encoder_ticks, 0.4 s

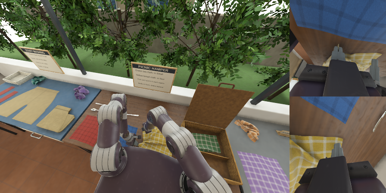R joints -42 76 15 81 2 -12 -90, 407 122 32, 26 23 -94, 72 60 35, 0. L joints 16 64 41 102 -46 -30 115, 248 161 34, 1 -37 -93, 100 0 1, 2. Torso joints 882. Base. Head 15 48. Camera 19 23 956, 64 17 -75, 26 -97 0
1569,2916,2217,2964,2072,1909,1027,0,2233,2781,2514,3209,1523,1711,3353,2,882,0,0,2048,2219,2595

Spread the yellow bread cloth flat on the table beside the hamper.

1569,2916,2217,2964,2072,1909,1027,0,2228,2781,2513,3210,1523,1710,3357,0,882,0,0,2048,2218,2595
